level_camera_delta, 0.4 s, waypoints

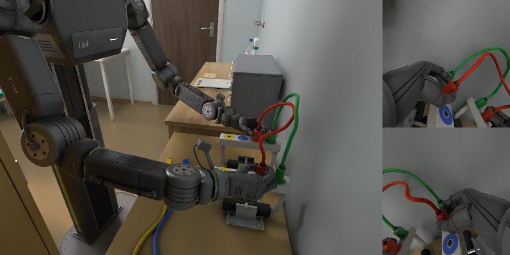R 164 334 396, 58 24 78, 80 0 -60, 19, tips 15 23 104, 21 55 106, 5 55 105, -9 36 47, -19 35 43. L 200 338 571, 10 7 -99, -100 0 -10, 20, tips 15 -23 104, 23 -55 105, 7 -55 105, -8 -36 47, -18 -35 43. Base. Camera 1246, 0 49 87, 100 0 0

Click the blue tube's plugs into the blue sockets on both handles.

R489498485500510500508t499495500i499504500m500504500r500498505l501499504 L499498518500500500508t498504501i498495501m499496501r500502505l501501505 B500500500
